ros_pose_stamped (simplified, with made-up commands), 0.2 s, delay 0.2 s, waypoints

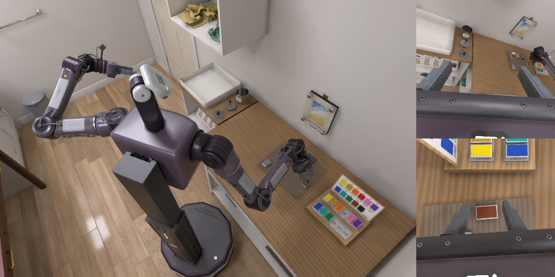R 367 -576 72, -24 -49 -84, -90 43 0, 54. L 371 367 543, 57 -66 -48, -56 -75 36, 110. Base. Camera -377 -484 1260, 53 34 -78, 41 -90 -11
right_pose: {position: {x: 0.3674, y: -0.5763, z: 0.0719}, orientation: {x: 0.511, y: -0.810, z: 0.152, w: 0.243}}
right_gripper: {position: 0.0540}
left_pose: {position: {x: 0.3706, y: 0.3674, z: 0.5426}, orientation: {x: 0.841, y: -0.186, z: 0.408, w: 0.304}}
left_gripper: {position: 0.1100}
base: {forward: 0.0000, left: 0.0000, turn_left: 0.000}

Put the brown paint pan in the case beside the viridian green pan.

right_pose: {position: {x: 0.3668, y: -0.5761, z: 0.0379}, orientation: {x: 0.509, y: -0.812, z: 0.151, w: 0.243}}
left_pose: {position: {x: 0.3712, y: 0.3680, z: 0.5423}, orientation: {x: 0.840, y: -0.186, z: 0.408, w: 0.304}}
base: {forward: 0.0003, left: -0.0001, turn_left: 0.001}
